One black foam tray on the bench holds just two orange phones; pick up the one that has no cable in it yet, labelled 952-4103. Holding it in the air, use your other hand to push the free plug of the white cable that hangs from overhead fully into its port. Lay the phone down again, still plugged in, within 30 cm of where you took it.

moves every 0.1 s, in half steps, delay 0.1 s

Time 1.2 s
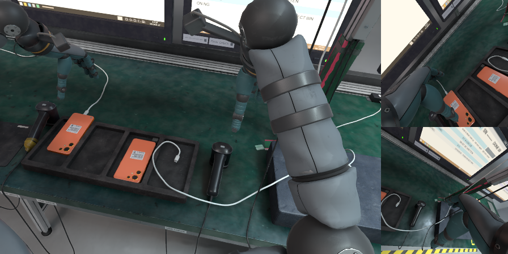C542 R532575351500600500546500589096t515488623i521606624m504606625r487607622l472604602e540566278 L434599398500600500454500411096t515512623i521394624m504394625r487393622l472396602e367586361

R500500498 L500500498
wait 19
Li498500500m500512501r500507501l500501500
Li496500500m500543488r500533498l502518507
Li495500500m501558464r502561474l505549500
Lm502542455r502554453l507562474
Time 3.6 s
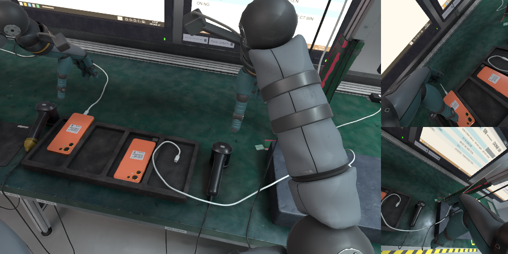C542 R532575351500600500546500589096t515488623i521606624m504606625r487607622l472604602e540566278 L434599398500600500454500411087t515512623i518395624m504426620r487417621l473408607e367586361

Li498500500m502518467r504528453l505542454
Lm501504486l503513462
Lm500502493l501500483
Lr500500495l501500494
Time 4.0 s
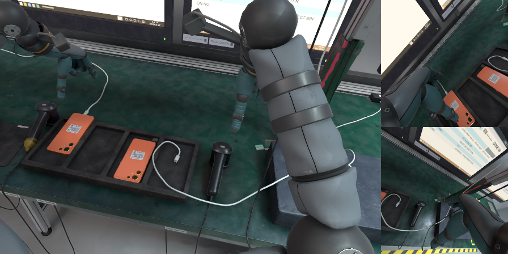C542 R532575351500600500546500589096t515488623i521606624m504606625r487607622l472604602e540566278 L434599398500600500454500411072t515512623i515395624m506456578r490460571l478461564e367586361

Rm500499500 Lm500500497r500499497l500500496
Ri498500500m500488501r500494501l500499500 Lr500500498l500500498
Ri496500500m500457488r500467498l502482507 Lr500500499l500500499
Ri495500500m502443464r502439474l505451500
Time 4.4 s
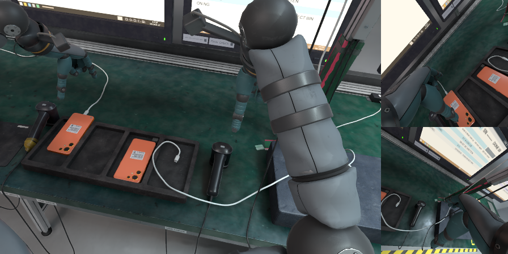C542 R532575351500600500546500589096t515488623i520606624m504597626r487602622l472603603e540566278 L434599398500600500454500411072t515512623i515394624m506456575r490460567l479461560e367586361

Rm502458455r502446453l507438474
Ri498500500m502482467r504472453l505458454
Rl503485462
Rm500498493l500501482
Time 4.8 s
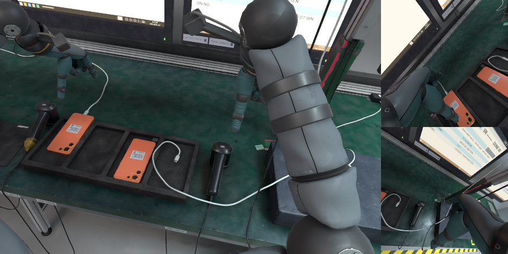C542 R532575351500600500546500589072t515488623i516605624m506545580r490540574l478538571e540566278 L434599398500600500454500411072t515512623i515394624m506456575r490460567l479461560e367586361

Rl501501494
Rt500505501i500495501m500500497r500500496l501501497 L506504492500502500500t500495501i500504501
Rt500510502i500490502 L523516484500508500500t500490502i500510502
Rt500512501i500488501l500500499 L543530474500514500500t500489501i500511501
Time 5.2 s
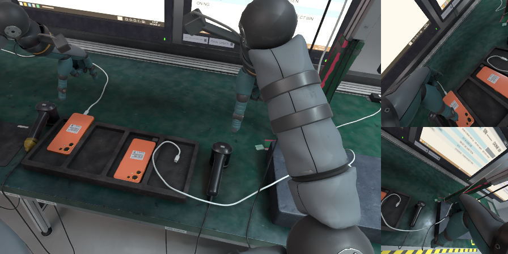C542 R532575351500600500546500589067t515491624i515602625m506544575r490540568l479539560e540566278 L435600397500600500453500412067t515509624i515397625m506456575r490460567l479461560e367586361

Rt500513500i500487500 L563544463500518500500t500487500i500513500
Rt500510500i500489500 L576554456500522500500t500490500i500511500
Rt500511500i500488500 L578556454500524500500t500489500i500512500
Rt500512500i500488500 L578556454502524500500t500488500i500512500
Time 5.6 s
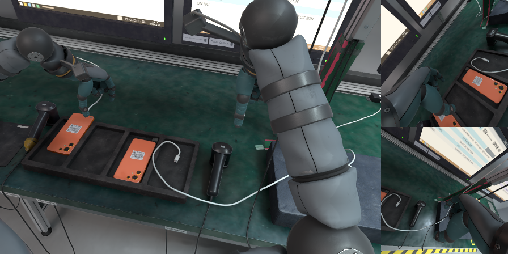C542 R532575350500600500546500589044t515506625i515586625m506544575r490540566l479539560e540566278 L450610389500600500440499420044t515494625i515414625m506456575r490460567l479461560e373590364

Rt500511500i500488500 L578556454502524498500t500489500i500512500
Rt500509500i500488500 L578556456500524498500t500490500i500512500
Rt500509500i500495500 L578556456500522500500t500491500i500511500e557522507
Rt500508500i500495500 L576556456500522500500t500491500i500505500e558524503
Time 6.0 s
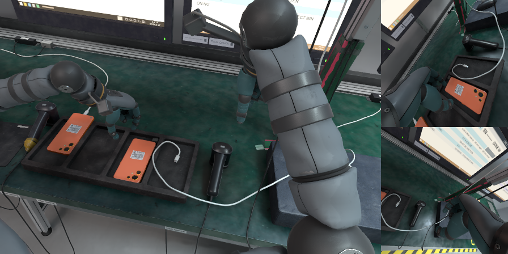C542 R532575350500600500546500589025t515518625i516572626m506544575r490540566l479539560e540566278 L465621381500600500428500431026t515482625i515427626m506456574r490460567l479461560e384597366

Rt500502499i500494499m500500499r500500499l500500499 L576554456500524498500t500500499e559530499
Rt500501500i500498500m501500500l501500500 L568550458500522498500t500496499i500507499m500500499r500500499l500500499
Rt500501500i500499500 L552538468500516500500t500496500i500502500m500501500l500499500
Rt500507499i500496499m500500499r500501499l500500499 L532524480502510500500t500496500i500503499m500500499
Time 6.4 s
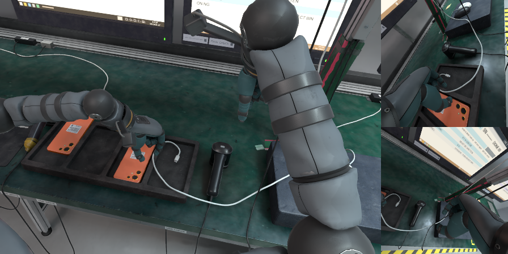C542 R533575350500600500546500589016t515524624i516567625m507543574r490540566l479539559e540566278 L484635370500600500416499446014t515475624i516436625m506456574r490460566l478461559e397602366

Rt500501500i499500500m499500500r500501500l499500500 L512510491t500501500i500498500m500500501
Rt499500500l500500501 Lt500499500i500501500
Rt500499500m500500501r500500501 Lt500495499i500505499m500500499r500500499l501500499
Rl501500500 Lt501490498i501509498m500500497r500500497l501500497
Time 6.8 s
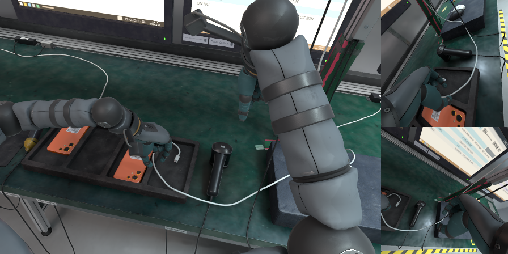C542 R532575350500600500546500589014t515526624i515566625m506543574r490541566l478539560e540566278 L487637369500600501414500448012t515473624i516436625m506457575r490460566l478460560e401604366

Lt499500500i499497500m500499500r500500501l500501500
Lt499503501i499494501m500500501
R495498497 L496498499m500500502r500500502
hold
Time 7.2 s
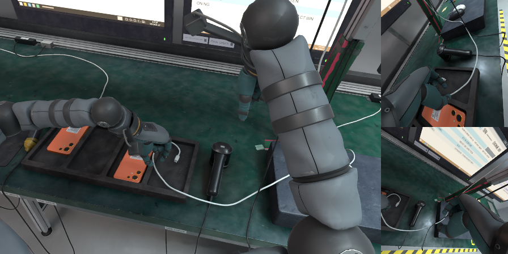C542 R532575350500600500546500589013t515527624i515567625m506543574r490540566l479539560e540566278 L487637369500600501415500448010t515471624i515436625m506456574r490460566l478461559e401604366

R495498497
hold
hold
L498506498t500497500i500501500
L498512498t500498500i500501500
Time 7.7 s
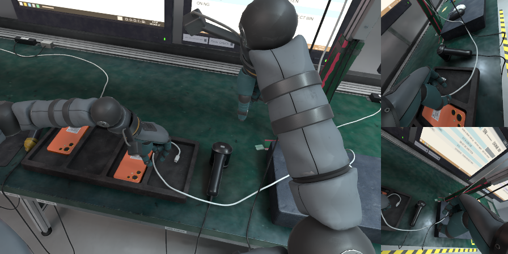C542 R532575350500600500546500589013t515527624i515567625m506543574r490540566l479539560e540566278 L487637369500600501415500448011t515471624i515435625m506456575r490460566l478461559e401604366

L498522498t501494499i501504499m500500498r500500499l501499499
L498528498t500498500i500503500m500500499r500499500l501500500
L498530498t500497500i500501500
L498528498t500501501i499498501m500500501l500500501
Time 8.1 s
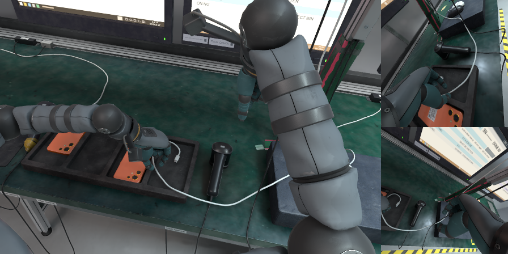C542 R532575350500600500546500589013t515527624i515567625m506543574r490540566l479539560e540566278 L487642369500600500414500448005t515467624i516438625m506456573r490460566l479461559e400606365

L498522500t500499500i499500500
L498518500t500495499i500505499m500500499r500500499l500500499
L498514498t500501500i500502500m500500501r500501500l500500499
L498516498m500500501l501500500
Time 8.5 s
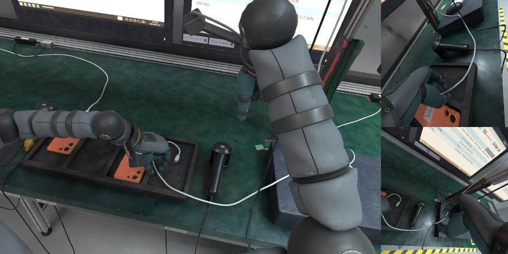C542 R532574350500600500546500589013t515527624i515567625m506543574r490540566l479539560e540566278 L487646369500600501415501448004t515467624i516440625m506456573r490459566l479461559e400609364

L498516500l500500501
hold
hold
hold
Lt500496500i500504500
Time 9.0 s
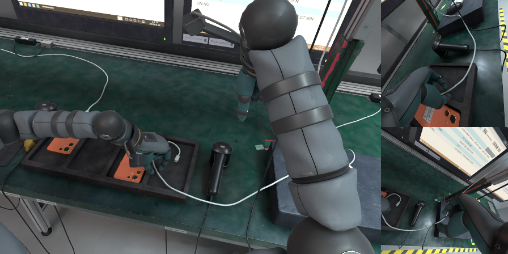C542 R532575350500600500546500589013t515527624i515567625m506543574r490540566l479539560e540566278 L487646369500600500415500448005t515468624i515439625m506456575r490460566l479461560e400609364

hold
Lt500495500i500505500
Lt501495500i501505500
Lt501494500i501505500
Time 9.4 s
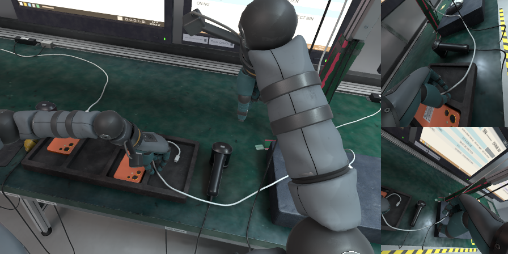C542 R532574350500600500546500589013t515527624i515567625m506543574r490540566l479539560e540566278 L487646368500600500415500448002t514467625i516444626m506456575r490460566l479461560e400609364

Lt501493500i501505500
Lt500492499i500505499
L498518500500500500500t500490499i500505499
Lt501489499i501504499
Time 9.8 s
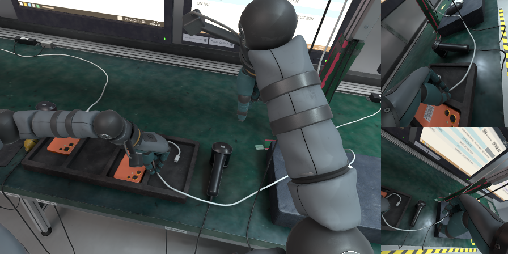C542 R532574350500600500546500589013t515527624i515567625m506543574r490540566l479539560e540566278 L487645368500600500414500448000t514466626i517450625m506456575r490460566l479461560e400609364

Lt501488498
hold
Lt502486496i501506498m500500498r500499499l500500499
Lt501492498i499498501m500500497r500499498l500500498
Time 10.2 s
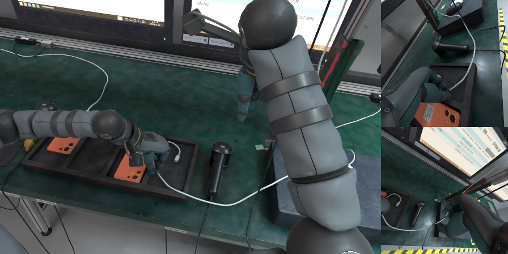C542 R532574350500600500546500589013t515527624i515567625m506543574r490540566l479539560e540566278 L487645368500600500414500448000t514465627i518452625m506456575r490460566l478461560e400609364

Lm500500499r500500499l501500499
hold
Lm500500501r500500501l500500501
Lt501492498m500500501l500500501
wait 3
L496506501
L495492503
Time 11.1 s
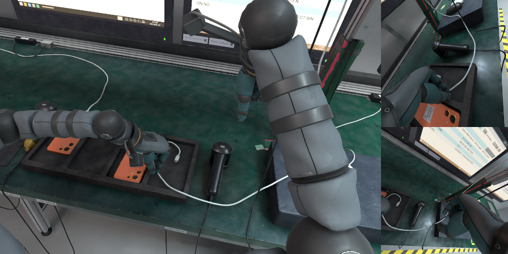C542 R532574350500600500546500589013t515527624i515567625m506543574r490540566l479539560e540566278 L487645368500600500414500448000t514465626i517451625m506456574r490460566l479461559e400609364

L495466505t502481494i503513495
L497442503t502482494i503514494m500500497r500500497l501500497
L496438501500498498500
L496440501499494496500i494508496m500500497r500500497
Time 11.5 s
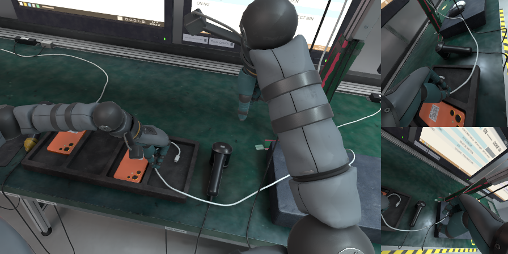C542 R532575350500600500546500589013t515527624i515567625m506543574r490540566l479539560e540566278 L487639370500600500415500448000t514456624i525455624m506456573r490460565l479461559e400606365

L497446503499486494500t503497499i494498500m500500497r500500497l501500497e501474506
L497448503498480490500t503502500i496496501m500500497r500500497l500500498e505472505
L497450503497474488500m500500497r500499498l500499498
L497452503495470487500i501498501
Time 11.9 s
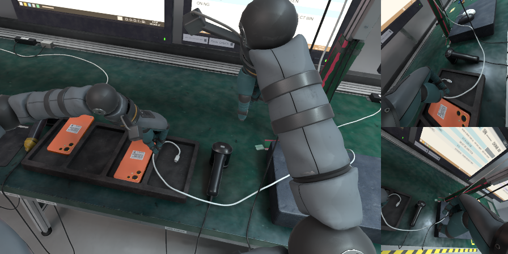C542 R532574350500600500546500589013t515527624i515567625m506543574r490540566l479539560e540566278 L487627371505600499420503440000t507452622i518455623m506456569r490460561l479461555e401600367

L498452500494468485500t506500501l500499500
L498454500497468486500m500500501
L498454500497468486500i501498501m500500501
L498454500497468486500t505501500
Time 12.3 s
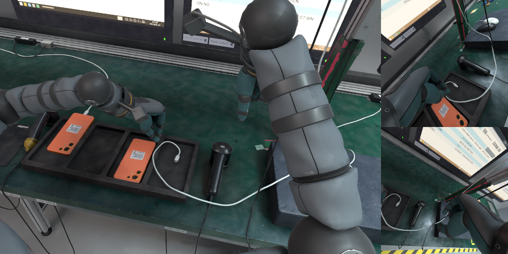C542 R532574350500600500546500589013t515527624i515567625m506543574r490540566l479539560e540566278 L487616371516599498437508422000t508453622i519454624m506456567r491459560l479460554e403596367

L498454500494468485500
L498454500494468485500t504501500
L498454500497468486500
L498454500497468486500
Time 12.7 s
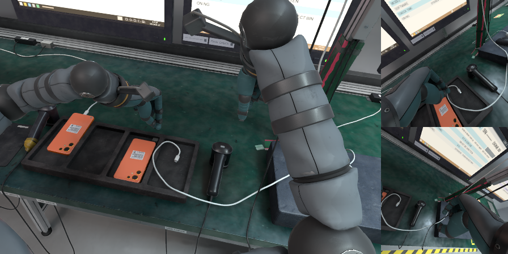C542 R532574350500600500546500589013t515527624i515567625m506543574r490540566l479539560e540566278 L487606372527596500460511409000t509453621i520455624m506456568r490459560l479460554e406593367

L498454500495468487500t503501500i501497501e518464500
L498452500495468487500e516450496
L498454498496468484500t503502500e513448495
L498454498496466484500e515450493
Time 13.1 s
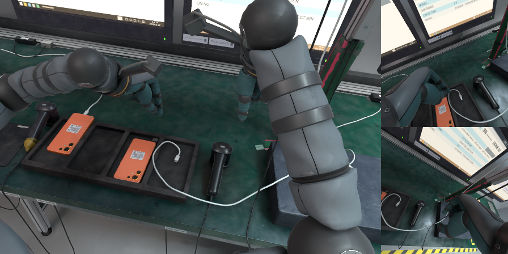C542 R532575350500600500546500589013t515527624i515567625m506543574r490540566l479539560e540567278 L488595372536593505485511402000t509453621i520455624m506456568r490459560l479460554e411585366

L498454500495468487500e516450490
L498454500495468487500e516454488
L498454498496468484500e515452486
L498454498496468484500e515454484
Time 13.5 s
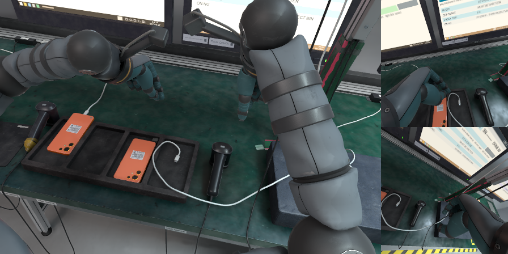C542 R532574350500600500546500589013t515527624i515567625m506543574r490540566l479539560e540566278 L488585373544589512511508401000t509453621i520455624m506456568r490459560l479460554e414573364

L498454500495468487500i501497502e516452480
L498454500497468486500e515448476
L498454498496466484500t502502501e513448475
L500454498494468485500e514448470
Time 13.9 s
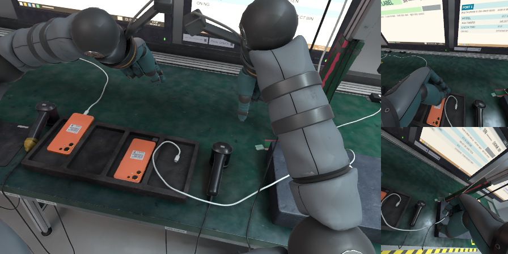C542 R532575350500600500546500589013t515527624i515567625m506543574r490540566l479539560e540566278 L489574373550584522536503407000t509453621i521454624m506456568r490459560l479460554e417562360

L500454498495468487500e513448466
L498454500497468486500e514450464
L498454500496468484500i501496501e516454462
L500456498496470484500e517460459
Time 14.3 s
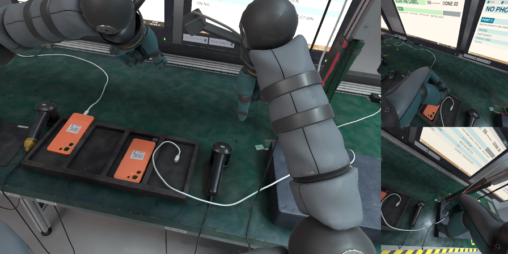C542 R532574350500600500546500589013t515527624i515567625m506543574r490540566l479539560e540566278 L489564374552579532558494419000t509454621i521455624m506456568r490459560l479460554e420550352

L498466498497476488500e517472467
L498478498499486494500e512484479
L496490499500494498500
hold
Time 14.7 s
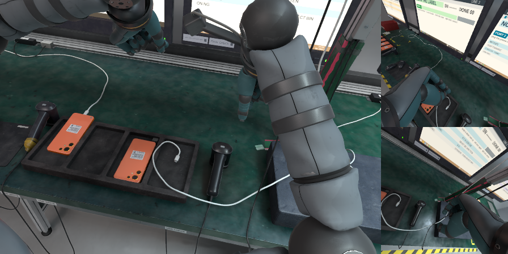C542 R532574350500600500546500589013t515527624i515567625m506543574r490540566l479539560e540566278 L490556374552576539571487431000t509454621i521456623m506456568r490459560l479460554e423543345

hold
L498500498
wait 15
Lt501501500
hold
hold
L496508499500506502500t502502501i502494502r499500501l500500501
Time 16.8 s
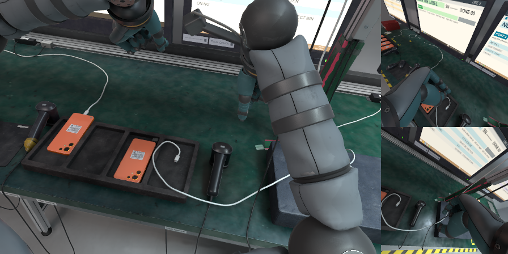C542 R532575350500600500546500589013t515527624i515567625m506543574r490540566l479539560e540566278 L490556374552576540572487431000t509455621i521456623m506456568r490459560l479460554e423543345

L496518499501514506500t502509502i501489504m500500503r500500502l500500502e484502510
L496530499504524509500t501515502i500482504m500500505r500500502l501502503e472498513
L495536497505530511500t501516501i499480503m500500505r500500502l500502503e467500516
L495540495503532514500t501510501i498486501r500500502l500501503e467502516
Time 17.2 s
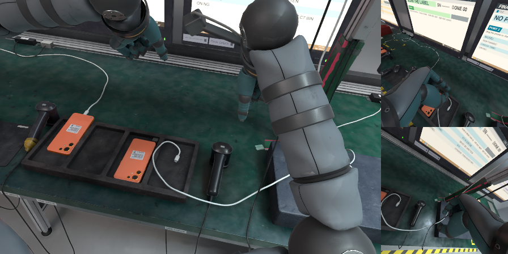C542 R532575350500600500546500589013t515527624i515567625m506543574r490540566l479539560e540566278 L490561374553578535562492422000t510465622i521445627m506456572r490459562l479461557e419543347

L495542495503532514500t502504501r500500502e471508519
L495542497503532514500t502500501i498497498m500500501r500500502
L495542497504532516500t502499501i499500499
L495542497506532515500i499501499r500501501
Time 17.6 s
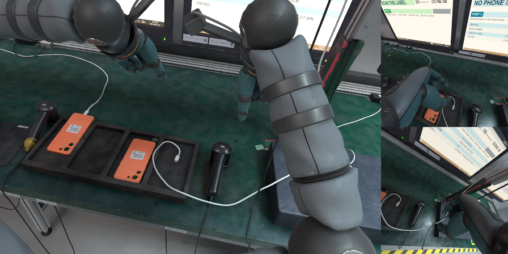C542 R532574350500600500546500589013t515527624i515567625m506543574r490540566l479539560e540566278 L489571373551583524542500409011t512471624i519435627m506456574r490459565l478461559e412544351

L497542497505532513500t501499500i498501499r500501501
L497540497503532514500t501499500
L497540497503532514500i498500500
L497540497505532513500
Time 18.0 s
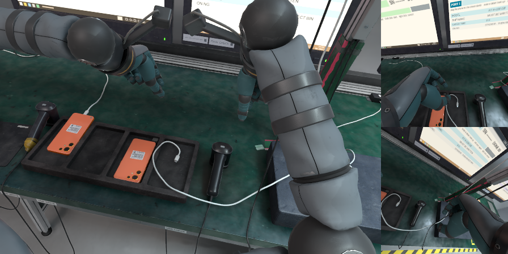C542 R532575350500600500546500589013t515527624i515567625m506543574r490540566l479539560e540566278 L489581372546588514517507402009t513470624i517436626m506456574r490460566l479461559e407549356

L495540497505532513500t501499501i498501500
L495542497503532514500
L497542497504532516500t501500500
L497542497506530515500
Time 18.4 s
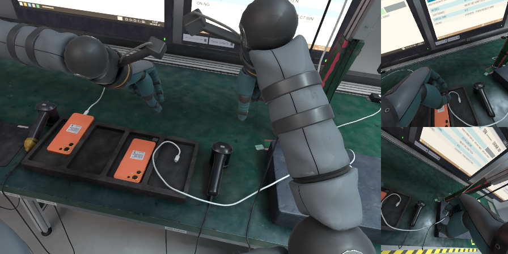C542 R532575350500600500546500589013t515527624i515567625m506543574r490540566l479539560e540566278 L489590371539592506491511401008t514470625i515437626m506456574r490460566l479461559e403555360

L499542496505532513500
L497540497503532514500
L497540495503532514500
L499542494505532513500
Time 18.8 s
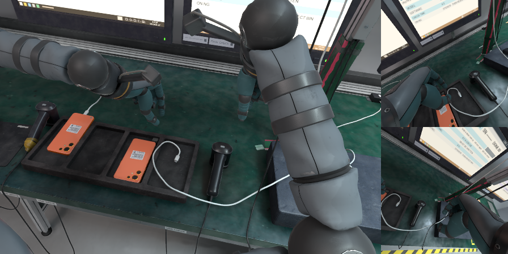C542 R532575350500600500546500589013t515527624i515567625m506543574r490540566l479539560e540566278 L488599370530595502469512406008t515470624i515437626m506456574r490460566l479461559e400560362

L499542496505532513500
L499542496503532514500
L497540497503532514500
L497542495505532513500
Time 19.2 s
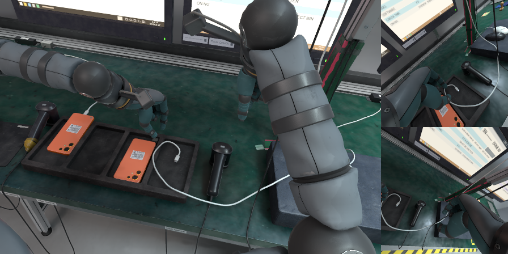C542 R532575350500600500546500589013t515527624i515567625m506543574r490540566l479539560e540566278 L488610369518598498443509418008t515470624i515437626m506456574r490460566l479461559e399565364

L499542494505530513500
L499542494505530513500e505512503
L499544494503528512500
L501544494502526510500
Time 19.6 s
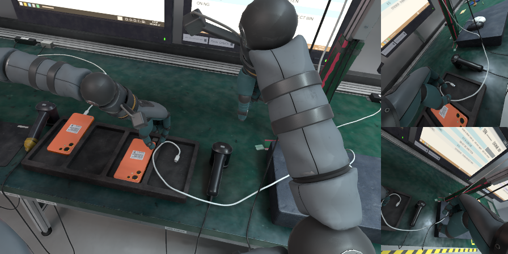C542 R532575350500600500546500589013t515527624i515567625m506543574r490540566l479539560e540566278 L488619368507600499425505435008t515470624i515437626m506456574r490460566l479461559e399569365

L500546492502522510500
L498550492504516507500
L499552494503512505500
L499554494
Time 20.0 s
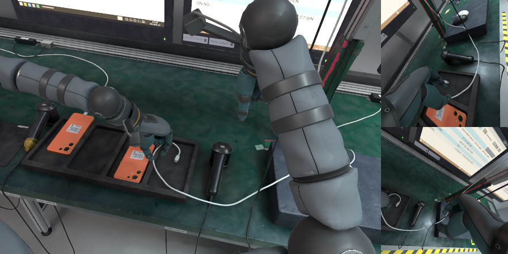C542 R532575350500600500546500589013t515527624i515567625m506543574r490540566l479539560e540566278 L488630367500600500415501447008t515470624i515437626m506456574r490460566l479461559e400573366

L499554494500502500500
L500544492
L499532494
L497516497
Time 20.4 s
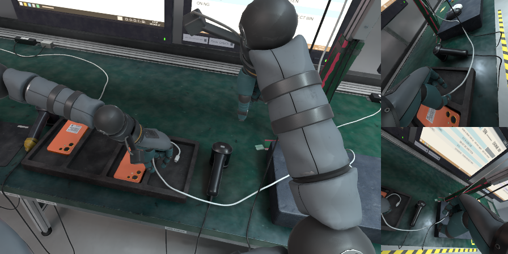C542 R532575350500600500546500589013t515527624i515567625m506543574r490540566l479539560e540566278 L488641366500600500414500449008t515470624i515437626m506456574r490460566l479461559e402580367

hold
hold
L498502500t500498500i500502499e504494499
L498506500t501497500i501505499m500500499e502496500
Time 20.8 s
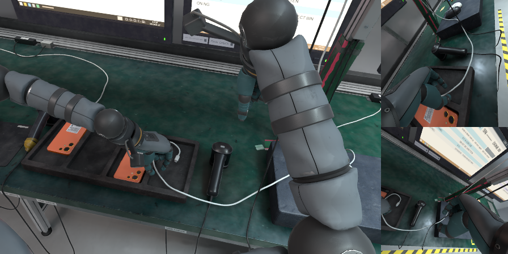C542 R532574350500600500546500589013t515527624i515567625m506543574r490540566l479539560e540566278 L488642366500600500414500449008t515470624i515437626m506456574r490460566l479461559e402581367

L498510500t501493499i501509498m500500497r500499498l500499498
L498514500t500499500i500500501m499500500r499500500l501500500
L500516500i500497501m500500501r500500501
L500516500l500500501
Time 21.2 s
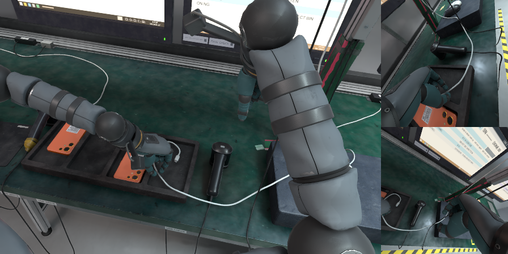C542 R532575350500600500546500589013t515527624i515567625m506543574r490540566l479539560e540566278 L488645366500600500414500449002t515466624i516442625m506456573r490460565l479461559e402581367

L498514500
L498508498
L498502498
L498500498
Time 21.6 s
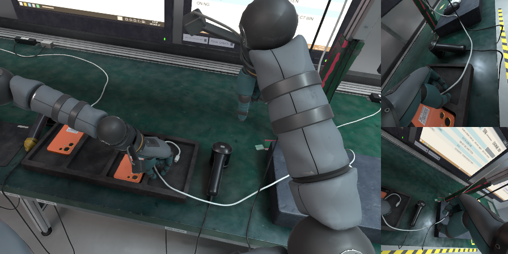C542 R532575350500600500546500589013t515527624i515567625m506543574r490540566l479539560e540566278 L489648366500600500414500449005t515467624i516439626m507456574r490460566l478461559e403583368

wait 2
Lt500495500i500505500
hold
Li500506500
Lt500496500i501506500
Lt500496500i501506499
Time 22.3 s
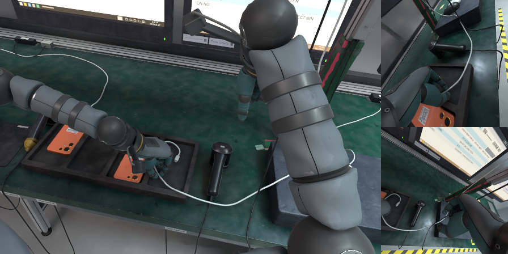C542 R532575350500600500546500589013t515527624i515567625m506543574r490540566l479539560e540566278 L489648366500600500414500449000t515463624i516443626m507456574r490460566l478461559e403583368

Lt500495500i501507498
Lt500494500i501507498
Li500504499
Lt501493497i502509497m500500499r500500499
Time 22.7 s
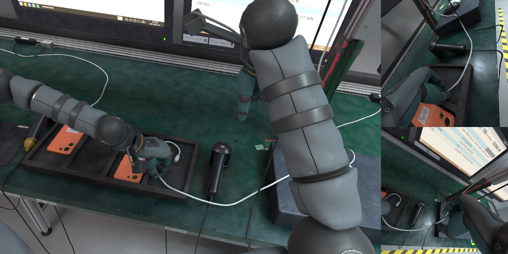C542 R532575350500600500546500589013t515527624i515567625m506543574r490540566l479539560e540566278 L489648366500600500414500449000t515461625i516445626m507456574r490460566l478461559e403583368

Lt501488495i502515495m500500497r500500497l501500497
Lt501486495i503518494
Lm500500497r500500497
Lm500500497r500500497l501500498
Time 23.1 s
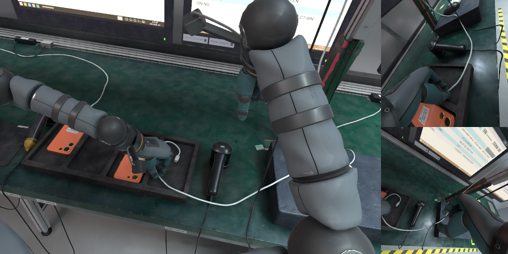C542 R532575350500600500546500589013t515527624i515567625m506543574r490540566l479539560e540566278 L489648366500600500414500449000t515462625i516446626m507456572r490460564l479461557e403583368

Lm500500497r500500497l501500498
Lm500500497r500500497l500500498
Lm500500497r500500497l500500498
Lm500500497l500500498
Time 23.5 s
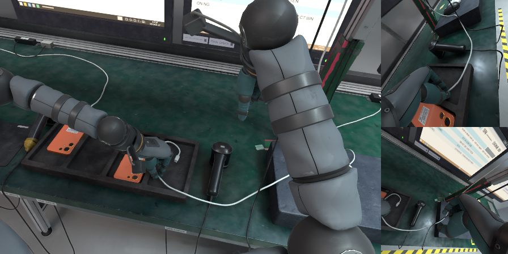C542 R532575350500600500546500589013t515527624i515567625m506543574r490540566l479539560e540566278 L489648366500600500414500449000t515462625i516447626m507456568r491460560l479461555e403583368

Lm500500497r499499498l500499498
Lm500500497r499499498
Lm500499498l500499499
Lr500499499l500499499
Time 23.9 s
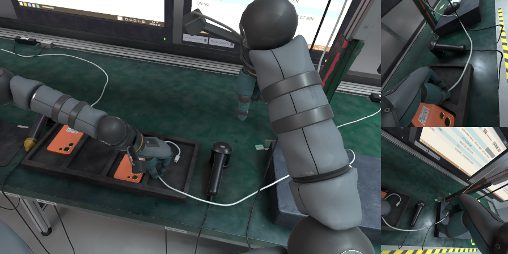C542 R532575350500600500546500589013t515527624i515567625m506543574r490540566l479539560e540566278 L489648366500600500414500449000t515462625i516447626m507456564r490459558l479460552e403583368

hold
Lr500499499l500499499
L498492500r500499499
L496480501r500499499
L497464503r500499499
L497450503
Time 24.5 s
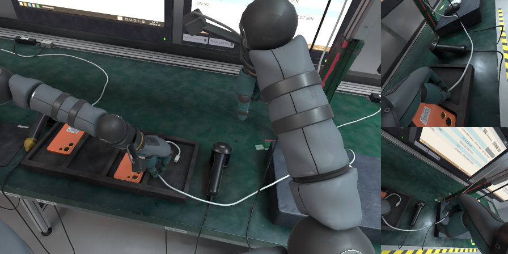C542 R532575350500600500546500589013t515527624i515567625m506543574r490540566l479539560e540566278 L489646367500600500414500449000t515462625i516447626m507455563r490458556l478458551e403582368

L495444503500498500500
L495442503500494498500
L497444505499490494500e491470496
L497446505496484493500
